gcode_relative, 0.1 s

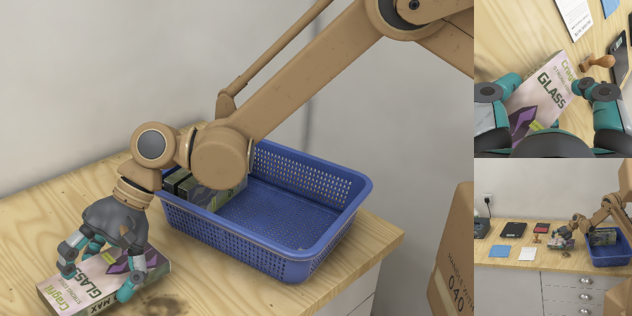R 765 19 62, 45 46 -77, 89 -33 32, 88, tips 0 -60 120, 35 20 118, -54 31 119. Camera 518 583 625, 4 -85 -53, -100 -5 1

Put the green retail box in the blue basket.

G91 G1 X0.3 Y-0.1 Z19.9 A0.0 B-0.5 C2.5 S73.4
